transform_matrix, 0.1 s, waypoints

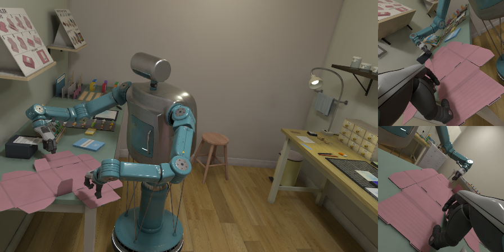R 557 -193 838, -1 15 -99, -4 99 15, 26, tips 16 19 106, 16 75 107, 6 44 74. L 543 215 839, 1 -16 -99, -4 99 -16, 26, tips 16 -19 107, 16 -75 108, 6 -44 74. Base. Camera 1068 1160 1570, -70 -63 -34, -70 69 16
right matrix: -0.999 -0.041 -0.006 0.557 -0.041 0.987 0.153 -0.193 0.000 0.153 -0.988 0.838; gripper: 0.026; thumb: 0.016 0.019 0.106; index: 0.016 0.075 0.107; middle: 0.006 0.044 0.074
left matrix: -0.999 -0.043 0.011 0.543 -0.044 0.987 -0.158 0.215 -0.004 -0.158 -0.987 0.839; gripper: 0.026; thumb: 0.016 -0.019 0.107; index: 0.016 -0.075 0.108; middle: 0.006 -0.044 0.074
base: 0.000 0.000 0.000

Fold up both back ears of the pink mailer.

right matrix: -0.999 -0.039 -0.004 0.568 -0.039 0.987 0.155 -0.190 -0.002 0.155 -0.988 0.838; index: 0.016 0.075 0.108
left matrix: -0.999 -0.043 0.010 0.557 -0.044 0.986 -0.158 0.201 -0.003 -0.158 -0.987 0.849; index: 0.016 -0.076 0.107; middle: 0.006 -0.044 0.073
base: 0.000 0.001 0.000
